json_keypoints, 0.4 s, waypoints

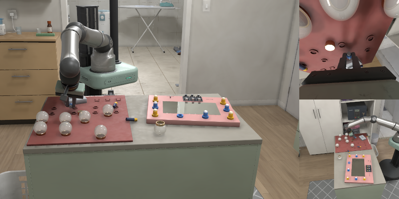R 467 -424 43, -47 19 -86, -58 -80 14, 16. Base. Camera 1679 -988 563, -72 60 -35, 63 78 3
{"arm": {"points": [523.7, -446.9, 146.4, 478.0, -409.1, 40.5, 457.0, -438.0, 45.4]}, "base": [0.0, 0.0, 0.000]}

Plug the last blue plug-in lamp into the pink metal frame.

{"arm": {"points": [593.7, -381.3, 193.0, 543.9, -385.1, 83.5, 531.7, -399.1, 91.3]}, "base": [-0.1, 0.0, 0.000]}
